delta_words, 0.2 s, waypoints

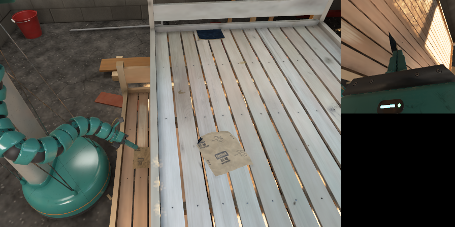R -193 999 695, 76 65 -9, 54 -69 -48, 1. Camera 1144, -1 73 68, 100 1 0

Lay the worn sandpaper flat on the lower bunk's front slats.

R right 5 down 16 near 23 tipnear 2 tipright 2 close 1
